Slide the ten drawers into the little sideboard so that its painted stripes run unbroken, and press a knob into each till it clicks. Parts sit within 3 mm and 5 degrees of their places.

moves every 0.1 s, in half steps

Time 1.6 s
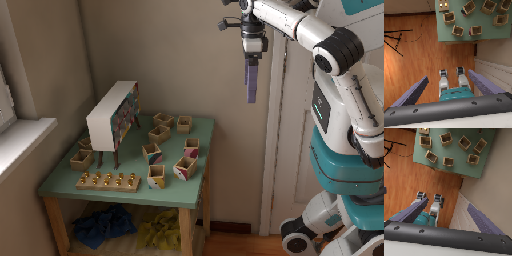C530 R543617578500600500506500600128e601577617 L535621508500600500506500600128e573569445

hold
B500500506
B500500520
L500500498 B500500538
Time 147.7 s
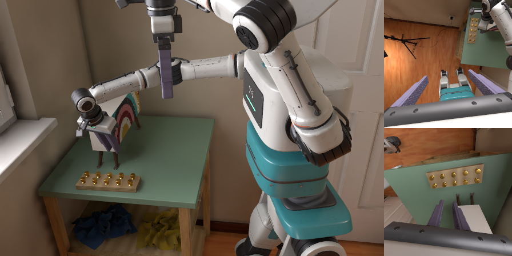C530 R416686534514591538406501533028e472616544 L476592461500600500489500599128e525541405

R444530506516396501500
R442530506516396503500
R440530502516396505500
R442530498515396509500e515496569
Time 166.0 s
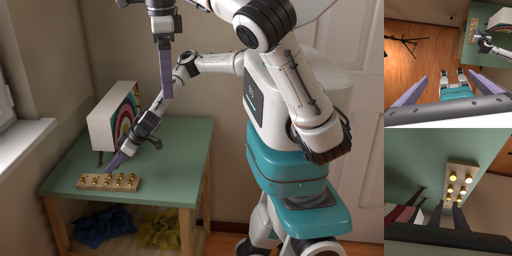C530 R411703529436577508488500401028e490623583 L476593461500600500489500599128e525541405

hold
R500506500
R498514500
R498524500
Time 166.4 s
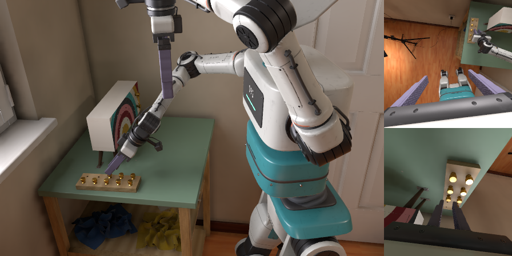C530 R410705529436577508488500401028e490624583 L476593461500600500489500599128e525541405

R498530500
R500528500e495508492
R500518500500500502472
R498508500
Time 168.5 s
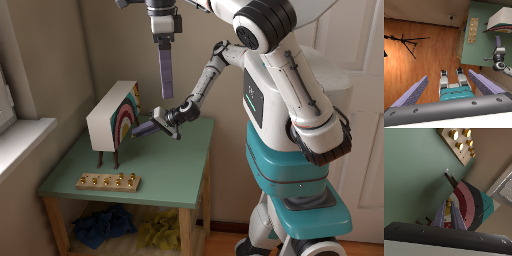C530 R431689573415544529449418474016e524623608 L477592461500600500489500599128e525541405

R507490644479574570500
R504492640489572569500
R501494616496560556500
R494496587501544540500
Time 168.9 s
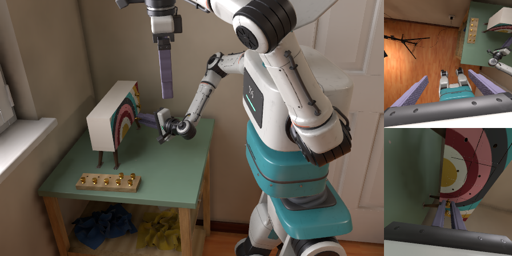C530 R432687602426508567489401501016e518634602 L476593461500600500489500599128e525541405

R490498551502526524500
R490500521501512510500
R492502505
hold
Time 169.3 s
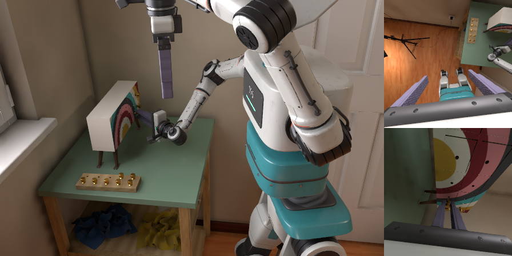C530 R430686609434500575501400500016e515638599 L476593461500600500489500599128e525541405

hold
hold
R496500502
R492498503502500498500
R488498501
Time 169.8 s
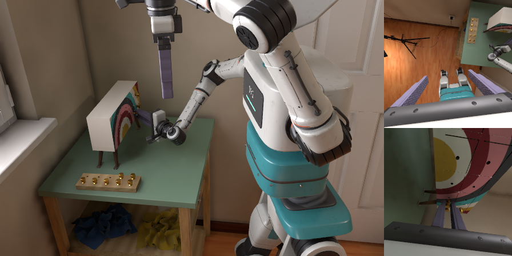C530 R429686609434500575500400500016e515638599 L476593461500600500489500599128e525541405

R486500501
R486500501
R484500501500500500500
R482498499
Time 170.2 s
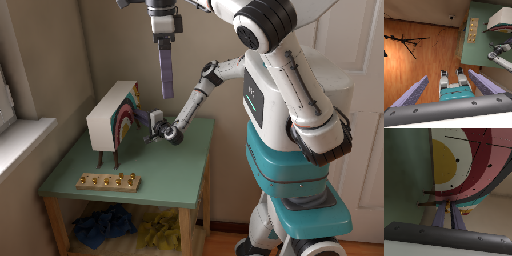C530 R427686609435500576500400499016e513639597 L477592461500600500489500599128e525541405

R480498499
R480498499
R486498499
hold
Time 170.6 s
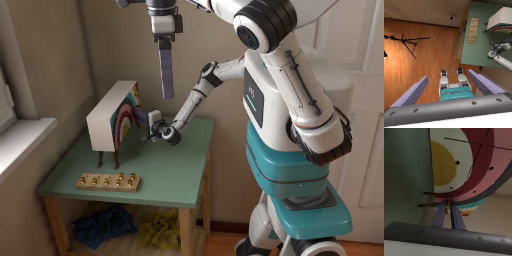C530 R426686609436500577499400499016e513640597 L477592461500600500489500599128e525541405

hold
R494500500500498500510
R500500500500500500512e496494500
hold
hold
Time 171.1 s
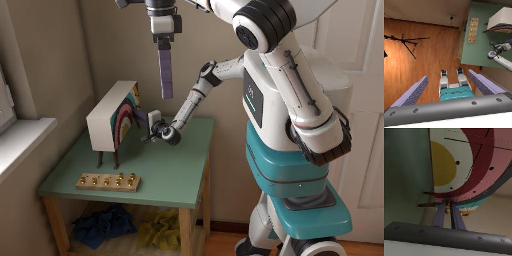C530 R426686609436500577499400499026e512639597 L476593461500600500489500599128e525541405

hold
hold
R503500490500494494500
R506500473499486486500
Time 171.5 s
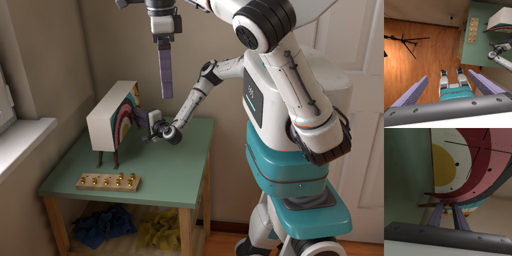C530 R426686608433502575496400500028e512638597 L476593461500600500489500599128e525541405

R504498446498472472500
R498498414499456456500
R490498386506442441500
R484498369513430433500
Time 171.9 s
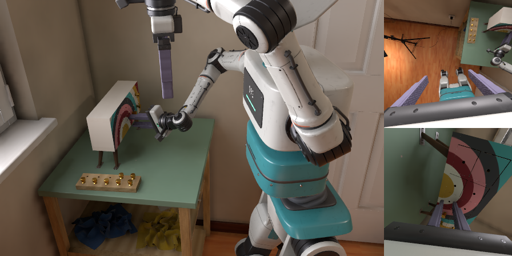C530 R425686587417529548462408490028e519628605 L476593461500600500489500599128e525541405

R486502361521426432500
R488510361529424434500
R490522364540424439500e465480489
R492534368548424446500e438494473
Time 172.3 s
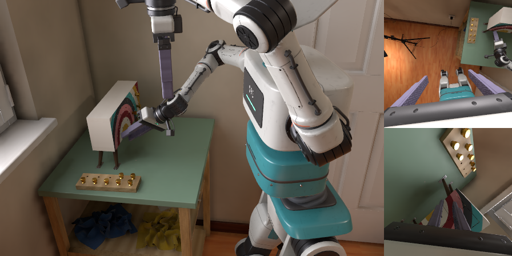C530 R423689558422561514443442441028e518621606 L477592461500600500489500599128e525541405

R493544374555424454500e419504456
R493548382559426462500e407506441
R495546400556436472500
R494542420549448482500
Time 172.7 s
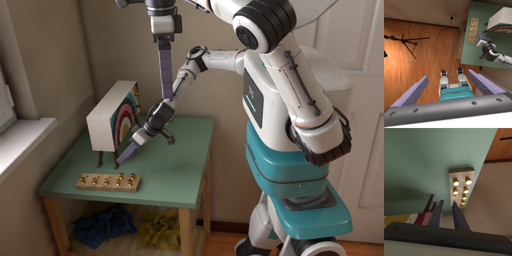C530 R422700534435576508474488404028e499622594 L476593461500600500489500599128e525541405

R496534448531466492500
R498524472516482497500
R499512490506492500500
R500502496502496500500
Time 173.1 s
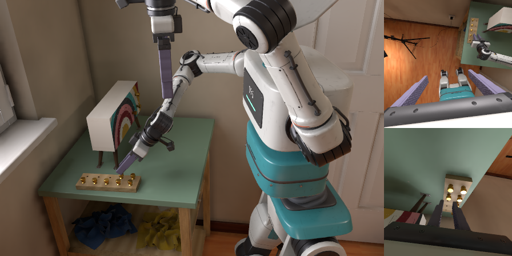C530 R421704528436576509487500401028e492624586 L476593461500600500489500599128e525541405

hold
R500500500
R500502502
R500506502
R500514500
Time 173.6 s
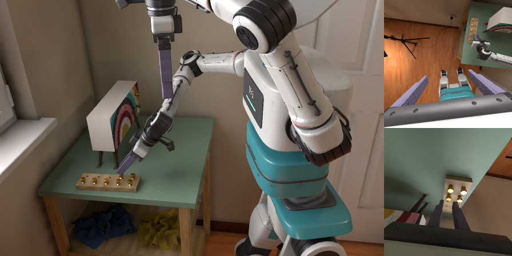C530 R421704528436577508487500401028e492624586 L476593461500600500489500599128e525541405

R500524500
R502528500
R502524500498500500500
R502518500498500500472
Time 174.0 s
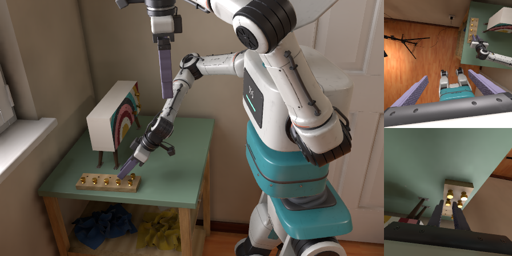C530 R422710528436577508487500401028e492627585 L476593461500600500489500599128e525541405

R500508500
hold
hold
hold
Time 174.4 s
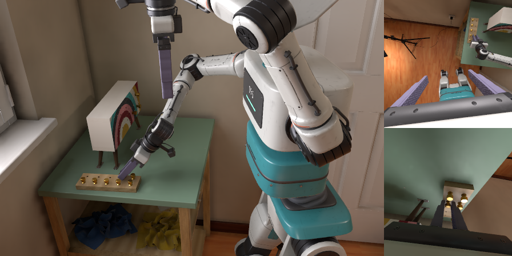C530 R422711528436577508487499401017e492627585 L476593461500600500489500599128e525541405

hold
hold
R500492500
R500482502498502500500
R501468516490510503500
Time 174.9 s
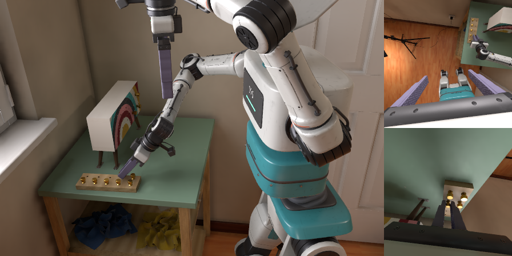C530 R422709528436577508487499401016e493627586 L476593461500600500489500599128e525541405

R505458536480522505500
R509454564465538511500
R513454589449554518500
R514452609440566529500
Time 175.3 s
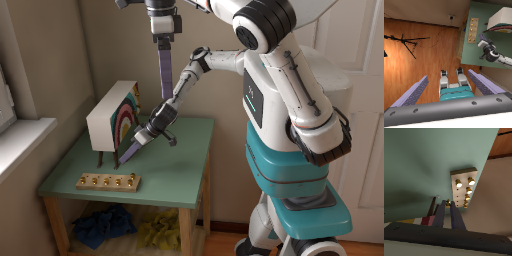C530 R423701539433574507466478408016e505623598 L476593461500600500489500599128e525541405

R515452621441572538500
R515450627446574550500
R516450629452576558500
R516448633461576563500e529500510
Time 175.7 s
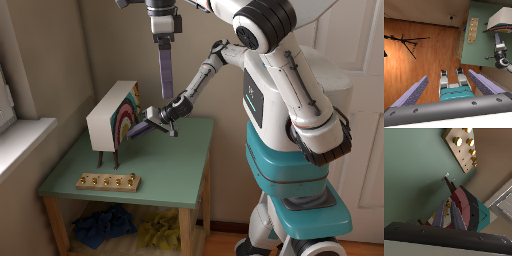C530 R427688569417551521445426462016e524621608 L477592461500600500489500599128e525541405

R518446635471576566500
R520444635481574570500
R521448627489570569500
R516458603496558556500
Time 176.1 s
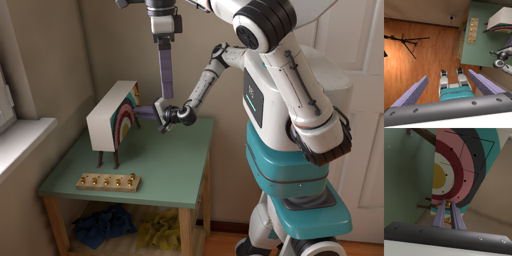C530 R431676598422515560480402499016e523625607 L476593461500600500489500599128e525541405

R505472574501542540500
R495484542504526522500
R491494519503512508500
hold
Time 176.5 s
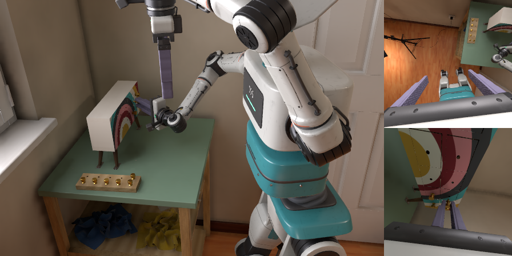C530 R430672609435500576500400500016e518631603 L476593461500600500489500599128e525541405

R498500500
hold
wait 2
R498500500
R496500500
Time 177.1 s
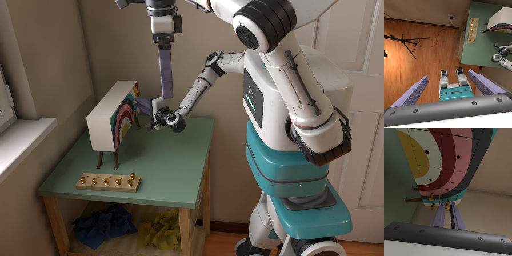C530 R430672609435500576500400500016e518631603 L476593461500600500489500599128e525541405

R492500501
R488500501
R488500501
R488498501e490496497
